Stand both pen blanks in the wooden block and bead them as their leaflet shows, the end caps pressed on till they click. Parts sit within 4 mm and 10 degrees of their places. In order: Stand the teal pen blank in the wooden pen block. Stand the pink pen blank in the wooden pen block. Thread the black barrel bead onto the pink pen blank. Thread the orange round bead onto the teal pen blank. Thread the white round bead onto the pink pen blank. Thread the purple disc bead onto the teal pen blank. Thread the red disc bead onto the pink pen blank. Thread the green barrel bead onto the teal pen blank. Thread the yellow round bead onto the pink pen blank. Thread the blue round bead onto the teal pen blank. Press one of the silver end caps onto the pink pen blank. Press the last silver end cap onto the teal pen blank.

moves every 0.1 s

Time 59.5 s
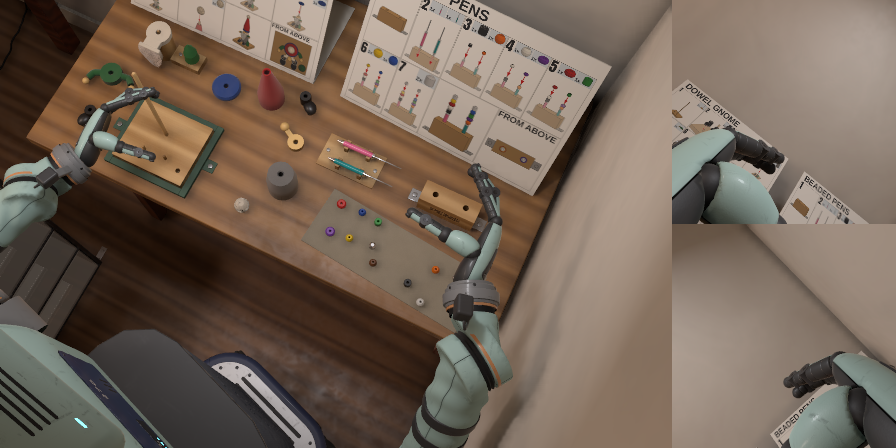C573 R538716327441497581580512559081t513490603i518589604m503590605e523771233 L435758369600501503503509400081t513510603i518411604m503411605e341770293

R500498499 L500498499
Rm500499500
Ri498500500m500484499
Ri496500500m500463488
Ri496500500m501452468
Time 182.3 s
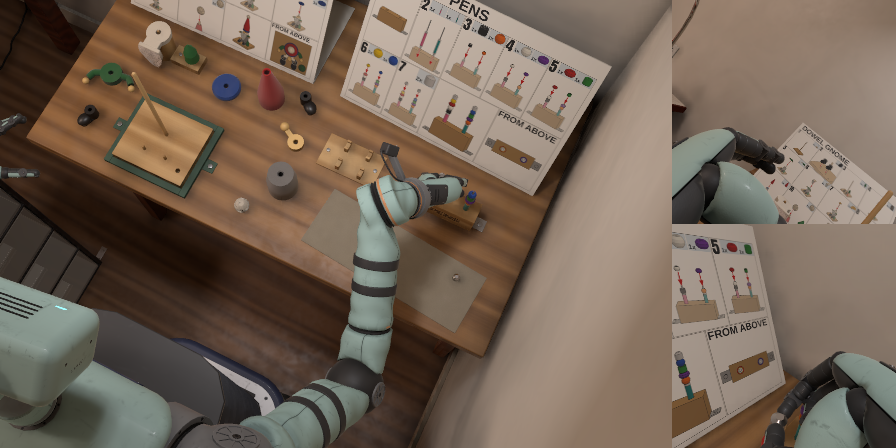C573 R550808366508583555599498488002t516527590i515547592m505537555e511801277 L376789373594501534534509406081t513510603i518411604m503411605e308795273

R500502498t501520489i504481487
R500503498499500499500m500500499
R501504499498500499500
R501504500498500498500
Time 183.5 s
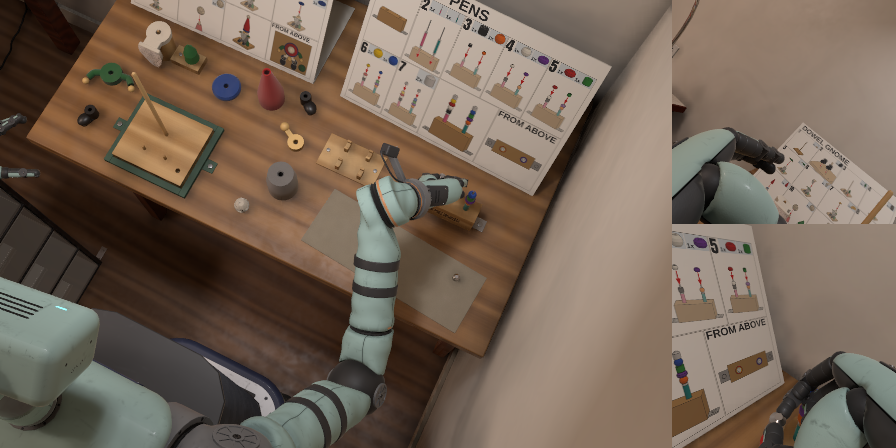C573 R550808365509583554599498487002t516528591i516547592m505538553e512801276 L376789373594501534534509406081t513510603i518411604m503411605e308795273

hold
Rt500516491i503485490
Rt500506497i501494497
Rt500499500i500501500
Rt500498500
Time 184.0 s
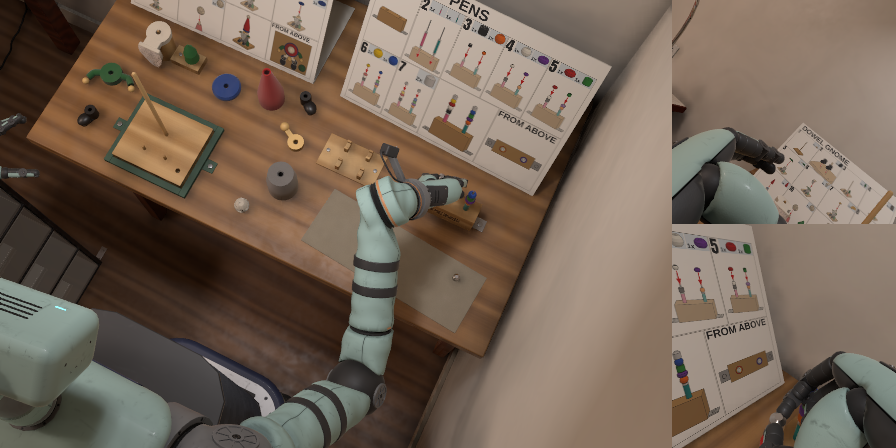C573 R550808365509583554599498487003t516527591i516547592m505538553e511801276 L376789373594501534534509406081t513510603i518411604m503411605e308795273

Rt500498500i500502500
Rt500497500i500502500
Rt499495500i499508499m500500501
Rt499494499i499508499m500499505
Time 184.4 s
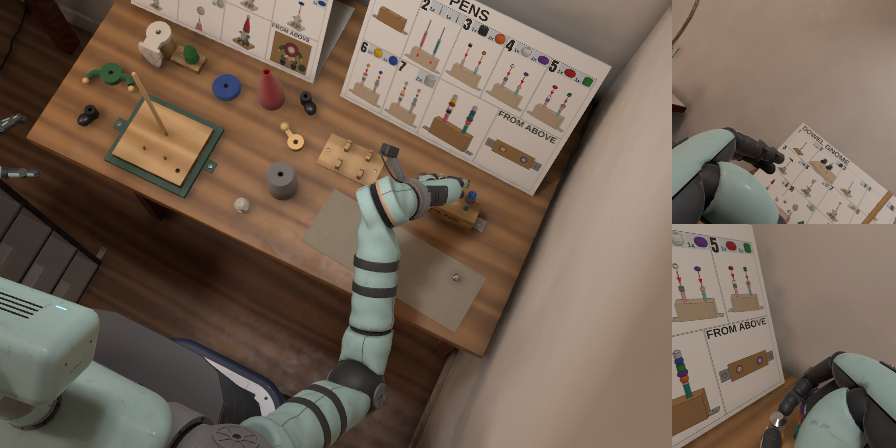C573 R550809366509583554599498487010t516523591i515553592m505537554e511801276 L376789373594501534534509406081t513510603i518411604m503411605e308795273

Rt499498500m500499506
Rt499501500i499502500m500499506
R500498498t499502500m500500505
R499496492
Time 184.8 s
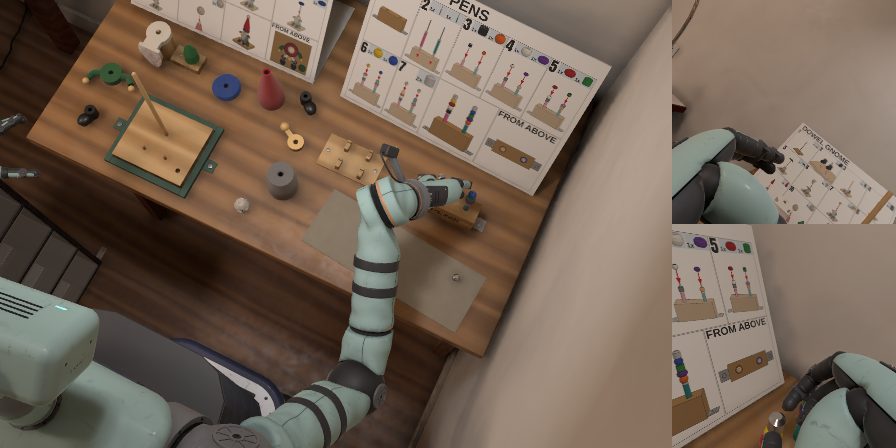C573 R550808365509583554599498487012t515522591i514557592m505536561e511801276 L376789373594501534534509406081t513510603i518411604m503411605e308795273

R498495484
R499499475500502501500
R500506466500504501500
R503516460501507500500e495516467
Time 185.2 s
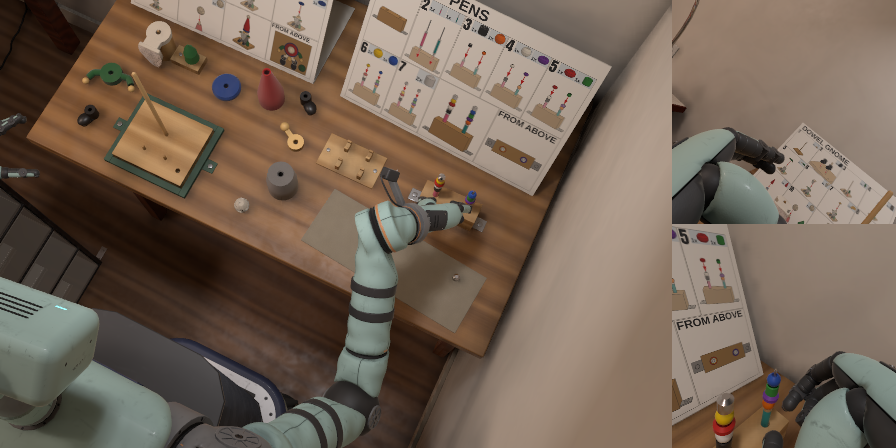C573 R550810353510583555599499483012t515522591i514557592m505536562e509806269 L376789373594501534534509406081t513510603i518411604m503411605e308794273

R506526457501509500500e494515462
R507530457501510500500e491514462
R507530457501511500500e490512463
R507529458501511500500e489510464
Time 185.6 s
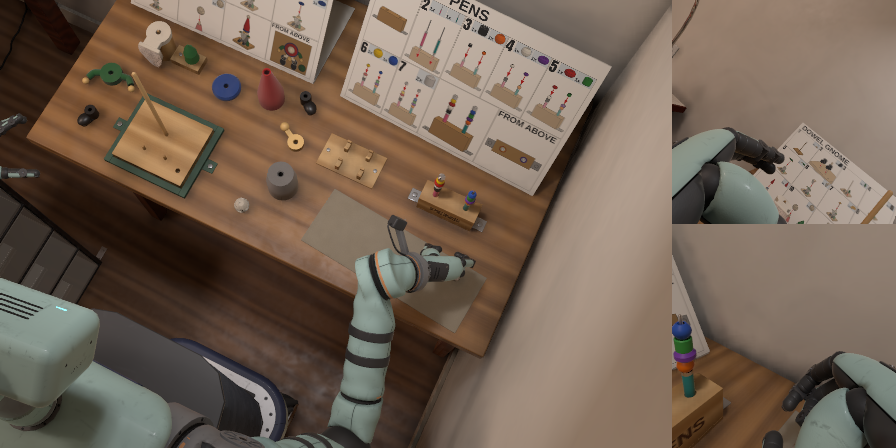C573 R553823334519582554595499468012t515522591i514557592m505536562e506812252 L376789373594501534534509406081t513510603i518411604m503411605e308795273

R506526461501509500500e489507468
R504519471500507500500e492504476
R502512481500505500500
R501506491
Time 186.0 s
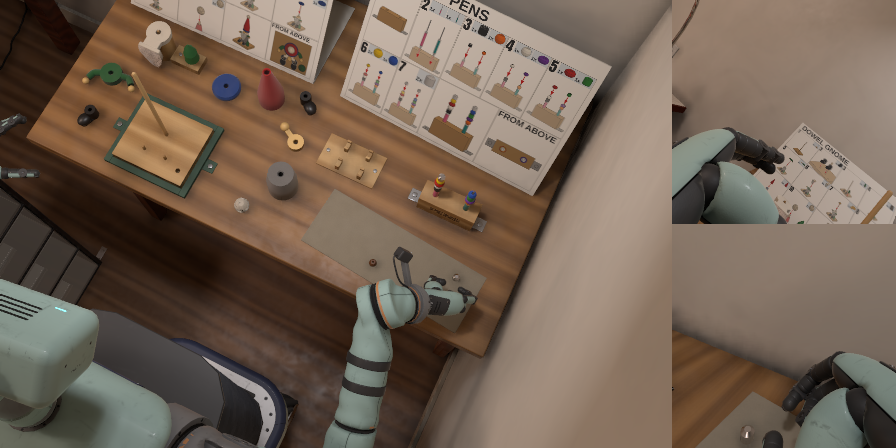C573 R555831323524582553592500460012t515522591i514557592m505537562e503814241 L376789373594501534534509406081t513510603i518411604m503411605e308795273

R500501497
hold
hold
R502502504
R505507508
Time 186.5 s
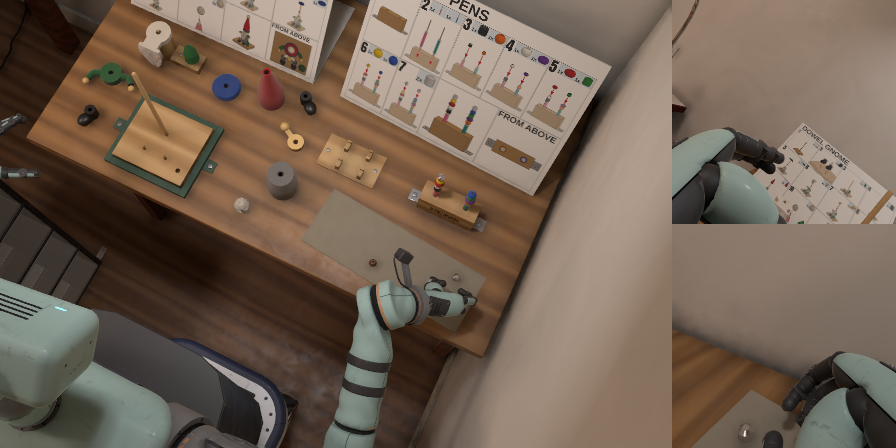C573 R556832324523582553591500460012t515522591i514557592m505537562e503814241 L376789373594501534534509406081t513510603i518411604m503411605e308795273

R508512511
R508517513
R506515511
R503510505
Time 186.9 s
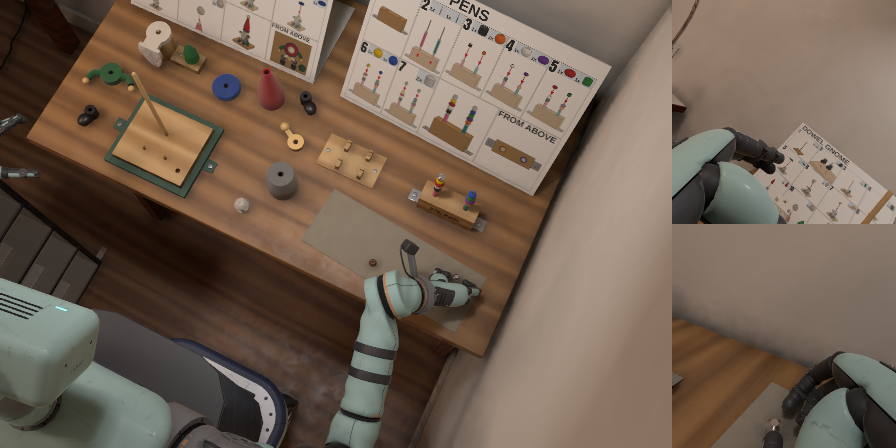C573 R559839329524582552591500460012t515522591i514557592m505537562e505814245 L376789373594501534534509406081t513510603i518411604m503411605e308795273

R501504501
hold
hold
hold
Rt500502500i500497500
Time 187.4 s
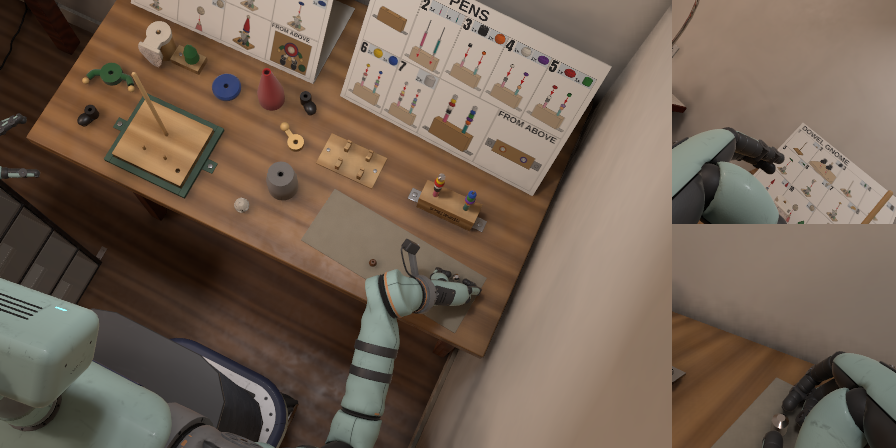C573 R559841329524582553592500460012t515522591i514557592m505537562e505813245 L376789373594501534534509406081t513510603i518411604m503411605e308795273

Rt500504500i501495500
Rt500504500
Rt500503500i501495500
Rt500502500i500495500
